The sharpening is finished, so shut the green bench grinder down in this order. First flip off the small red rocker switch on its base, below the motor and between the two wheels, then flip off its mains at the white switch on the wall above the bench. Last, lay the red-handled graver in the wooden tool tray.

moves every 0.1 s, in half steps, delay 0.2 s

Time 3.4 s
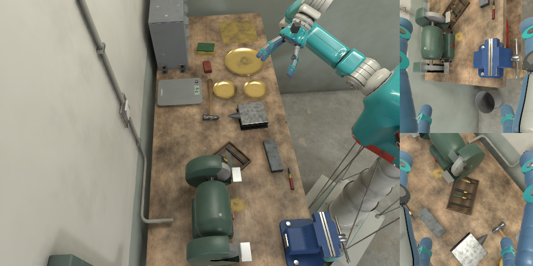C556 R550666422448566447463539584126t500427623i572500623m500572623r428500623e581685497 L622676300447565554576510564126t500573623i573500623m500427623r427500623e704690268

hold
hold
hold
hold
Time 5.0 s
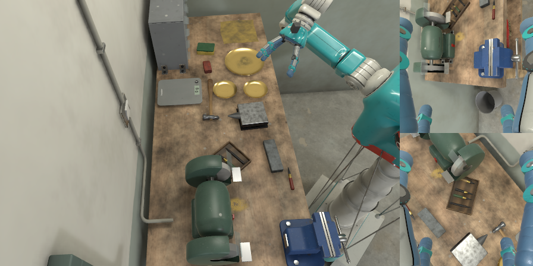C556 R550666422448566447463539584126t500427623i572500623m500572623r428500623e581685497 L622676300447565554576510564126t500573623i573500623m500427623r427500623e704689268

hold
hold
hold
hold
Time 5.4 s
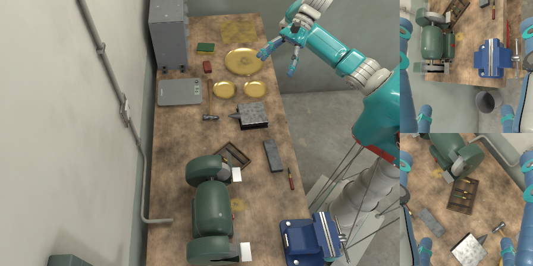C556 R550666422448566447463539584126t500427623i572500623m500572623r428500623e581685497 L622676300447565554576510564126t500573623i573500623m500427623r427500623e704689268

hold
hold
hold
hold
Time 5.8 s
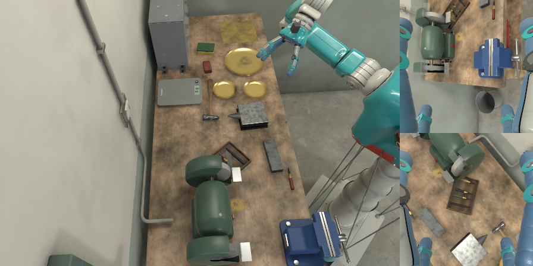C556 R550666422448566447463539584126t500427623i572500623m500572623r428500623e581685497 L622676300447565554576510564126t500573623i573500623m500427623r427500623e704689268

hold
hold
hold
hold
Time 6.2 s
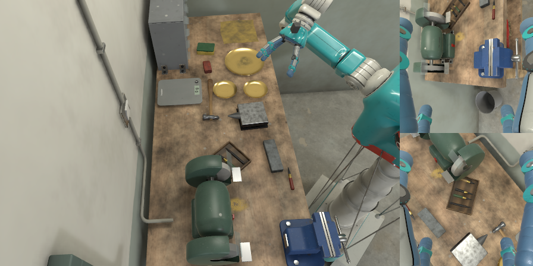C556 R550666422448566447463539584126t500427623i572500623m500572623r428500623e581685497 L622676300447565554576510564126t500573623i573500623m500427623r427500623e704689268

hold
hold
hold
hold
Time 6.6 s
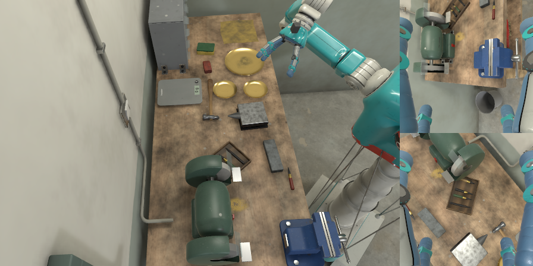C556 R550666422448566447463539584126t500427623i572500623m500572623r428500623e581685497 L622676300447565554576510564126t500573623i573500623m500427623r427500623e704689268

hold
hold
hold
hold
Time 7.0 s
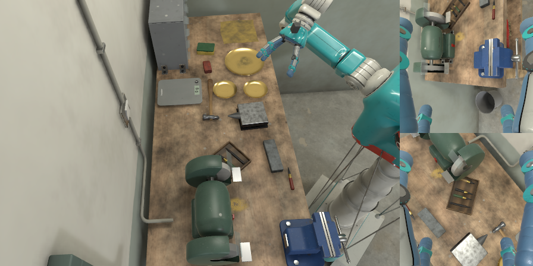C556 R550666422448566447463539584126t500427623i572500623m500572623r428500623e581685497 L622676300447565554576510564126t500573623i573500623m500427623r427500623e704689268

hold
hold
hold
hold
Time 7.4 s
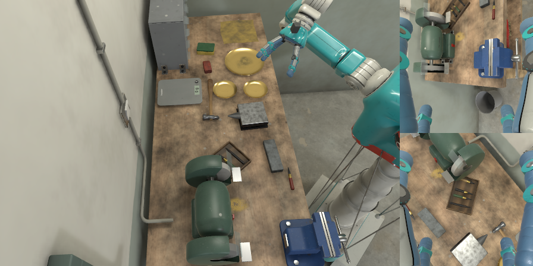C556 R550666422448566447463539584126t500427623i572500623m500572623r428500623e581685497 L622676300447565554576510564126t500573623i573500623m500427623r427500623e704689268

hold
hold
hold
hold
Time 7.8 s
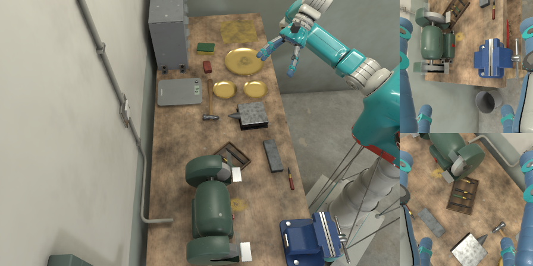C556 R550666422448566447463539584126t500427623i572500623m500572623r428500623e581685497 L622676300447565554576510564126t500573623i573500623m500427623r427500623e704689268

hold
hold
hold
hold
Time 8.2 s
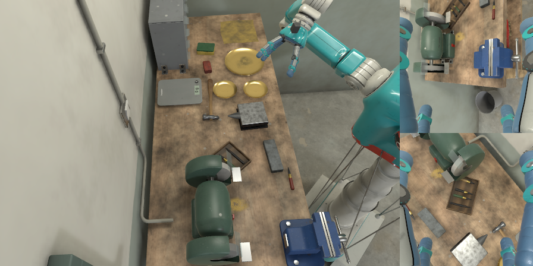C556 R550666422448566447463539584126t500427623i572500623m500572623r428500623e581685497 L622676300447565554576510564126t500573623i573500623m500427623r427500623e704689268

hold
hold
hold
hold
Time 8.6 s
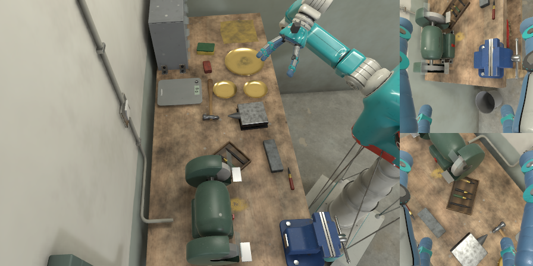C556 R550666422448566447463539584126t500427623i572500623m500572623r428500623e581685497 L622676300447565554576510564126t500573623i573500623m500427623r427500623e704689268

hold
hold
hold
hold
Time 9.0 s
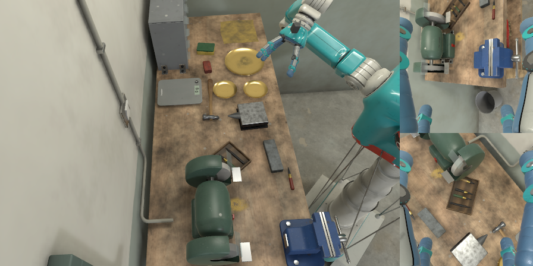C556 R550666422448566447463539584126t500427623i572500623m500572623r428500623e581685497 L622676300447565554576510564126t500573623i573500623m500427623r427500623e704689268

hold
hold
hold
hold
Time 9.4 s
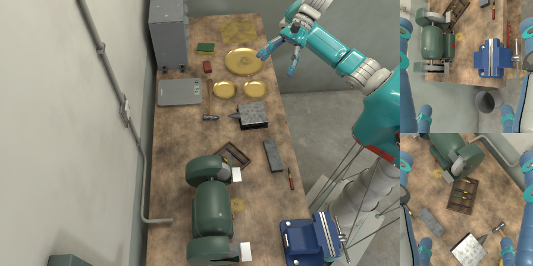C556 R550666422448566447463539584126t500427623i572500623m500572623r428500623e581685497 L622676300447565554576510564126t500573623i573500623m500427623r427500623e704689268

hold
hold
hold
hold
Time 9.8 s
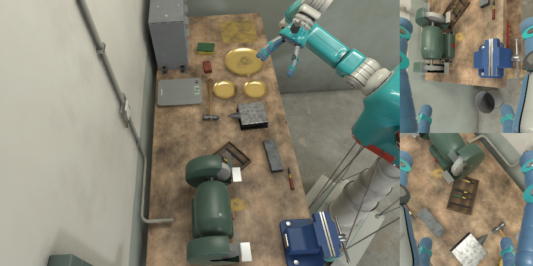C556 R550666422448566447463539584126t500427623i572500623m500572623r428500623e581685497 L622676300447565554576510564126t500573623i573500623m500427623r427500623e704689268

hold
hold
hold
hold
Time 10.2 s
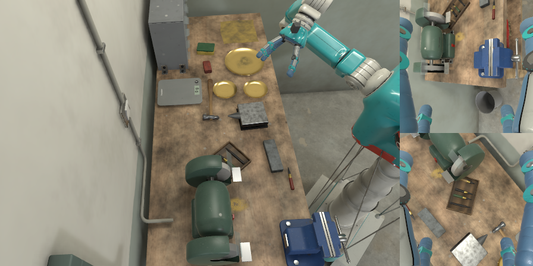C556 R550666422448566447463539584126t500427623i572500623m500572623r428500623e581685497 L622676300447565554576510564126t500573623i573500623m500427623r427500623e704689268

hold
hold
hold
hold
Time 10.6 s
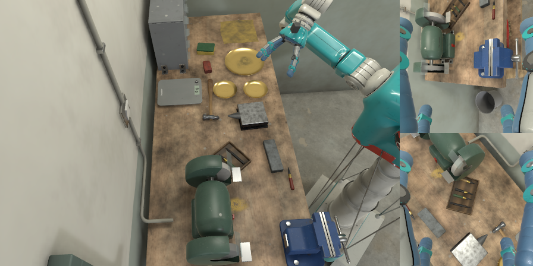C556 R550666422448566447463539584126t500427623i572500623m500572623r428500623e581685497 L622676300447565554576510564126t500573623i573500623m500427623r427500623e704689268

hold
hold
hold
hold
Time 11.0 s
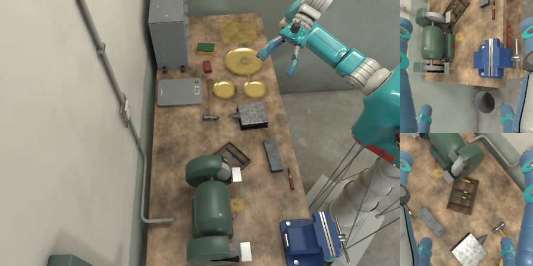C556 R550666422448566447463539584126t500427623i572500623m500572623r428500623e581685497 L622676300447565554576510564126t500573623i573500623m500427623r427500623e704689268

hold
hold
hold
hold
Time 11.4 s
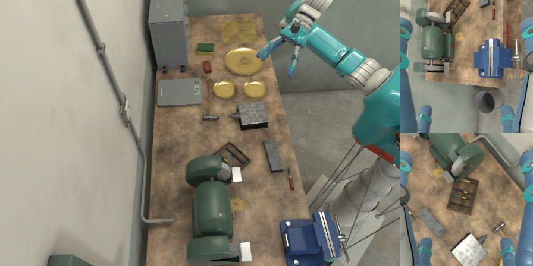C556 R550666422448566447463539584126t500427623i572500623m500572623r428500623e581685497 L622676300447565554576510564126t500573623i573500623m500427623r427500623e704689268

hold
hold
hold
hold
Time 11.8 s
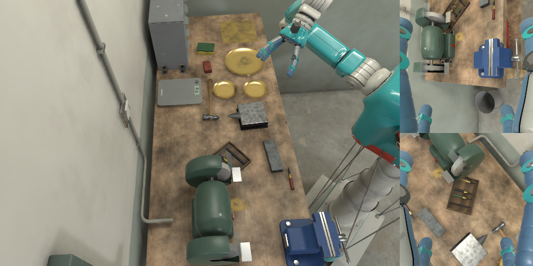C556 R550666422448566447463539584126t500427623i572500623m500572623r428500623e581685497 L622676300447565554576510564126t500573623i573500623m500427623r427500623e704689268

hold
hold
hold
hold
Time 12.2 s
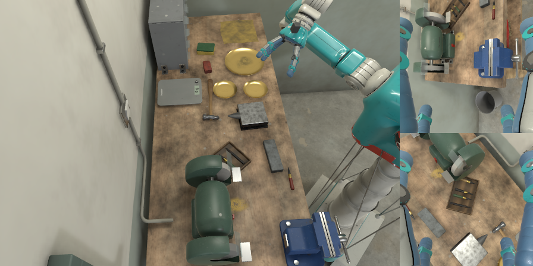C556 R550666422448566447463539584126t500427623i572500623m500572623r428500623e581685497 L622676300447565554576510564126t500573623i573500623m500427623r427500623e704689268

hold
hold
hold
hold
